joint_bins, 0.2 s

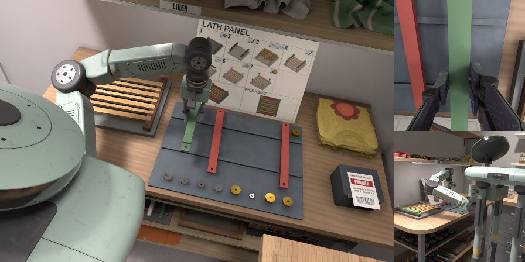R joints -35 108 68 105 66 105 97, 633 -158 909, 1 -1 -100, -11 99 -1, 25. Torso joints 503. Base. Camera -45 -306 1682, 62 12 -77, 28 -96 8

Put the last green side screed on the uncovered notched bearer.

100 133 127 138 120 124 143 31 128 128 128 128
